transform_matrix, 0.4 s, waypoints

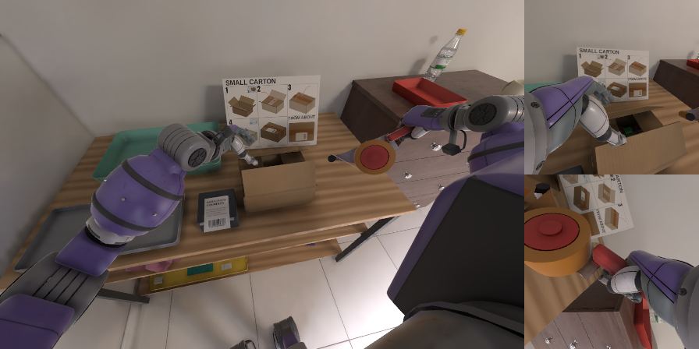R 389 -628 221, 18 -49 -85, 98 19 10, 0, tips 43 67 104, 19 37 84, 4 33 72, -9 29 68. L 510 -146 218, -8 -64 -77, -97 22 -8, 72, tips 15 -3 125, 24 -90 125, 6 -90 125, -10 -40 66. Base. Head -22 50. Camera 143 -29 566, 60 -24 -77, -37 -93 0
right matrix: -0.116 0.976 0.182 0.389 0.849 0.193 -0.493 -0.628 -0.516 0.097 -0.851 0.221; gripper: 0.000; thumb: 0.043 0.067 0.104; index: 0.019 0.037 0.084; middle: 0.004 0.033 0.072; ring: -0.009 0.029 0.068
left matrix: -0.218 -0.973 -0.077 0.510 -0.741 0.216 -0.636 -0.146 0.635 -0.082 -0.768 0.218; gripper: 0.072; thumb: 0.015 -0.003 0.125; index: 0.024 -0.090 0.125; middle: 0.006 -0.090 0.125; ring: -0.010 -0.040 0.066
base: 0.000 0.000 0.000
head: -0.384 0.872

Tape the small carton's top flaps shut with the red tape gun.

right matrix: -0.282 0.868 0.408 0.443 0.555 0.495 -0.669 -0.600 -0.782 0.038 -0.622 0.269; thumb: 0.042 0.071 0.102; index: 0.019 0.034 0.081; middle: 0.004 0.034 0.069; ring: -0.009 0.030 0.065
left matrix: -0.191 -0.979 -0.073 0.508 -0.742 0.193 -0.642 -0.169 0.643 -0.068 -0.763 0.171; middle: 0.006 -0.091 0.125
